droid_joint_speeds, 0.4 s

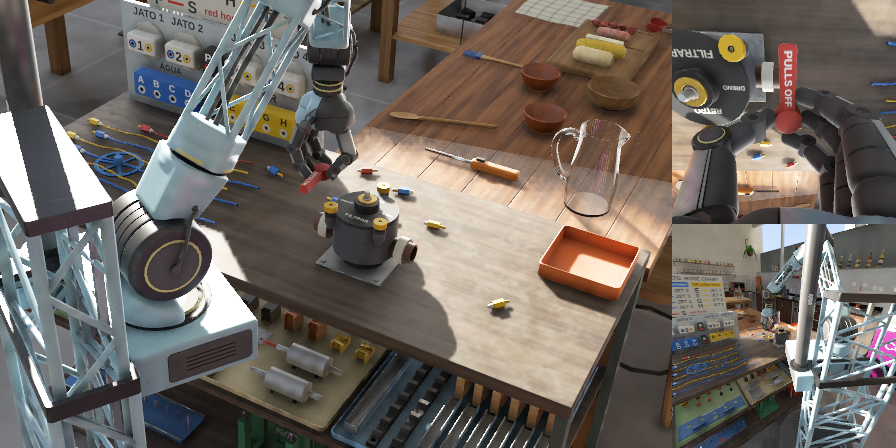R joints -2 31 40 114 -27 44 -62, 541 329 993, -1 1 -100, -50 87 2, 29, tips 0 -21 174, 30 20 177, 0 31 179, -30 8 173. Torso joints 519. Base. Camera -321 -1158 2010, 43 71 -56, 87 -50 4

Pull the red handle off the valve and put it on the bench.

[-0.48, 0.31, -0.15, -0.14, -0.16, -0.18, 0.39, 0.91, 0.000, 0.000, 0.000, 0.000, 0.000, 0.000, 0.000, 0.000, 0.000, 0.000, 0.000, 0.000, 0.000, 0.000, 0.000, 0.000]
